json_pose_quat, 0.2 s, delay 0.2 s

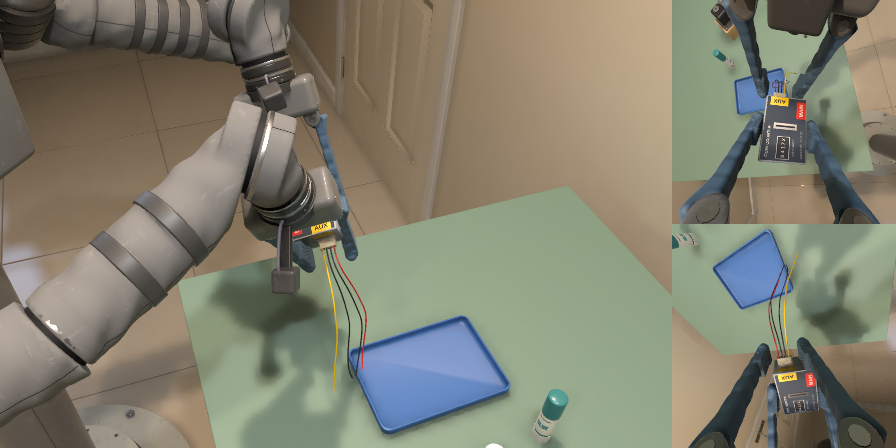R 555 167 223, 9 44 -89, -82 -47 -32, 40. L 508 216 242, 44 -25 -86, -84 -44 -30, 59. Camera 793 -335 807, -30 66 -69, 91 42 1
{"right": {"position": [0.555, 0.167, 0.223], "rotation": [0.221, -0.855, 0.464, 0.065], "gripper": 0.040}, "left": {"position": [0.508, 0.216, 0.242], "rotation": [0.016, -0.807, 0.528, -0.263], "gripper": 0.059}}

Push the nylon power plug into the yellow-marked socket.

{"right": {"position": [0.548, 0.141, 0.240], "rotation": [0.221, -0.856, 0.463, 0.064], "gripper": 0.052}, "left": {"position": [0.510, 0.216, 0.242], "rotation": [0.015, -0.809, 0.524, -0.264], "gripper": 0.049}}
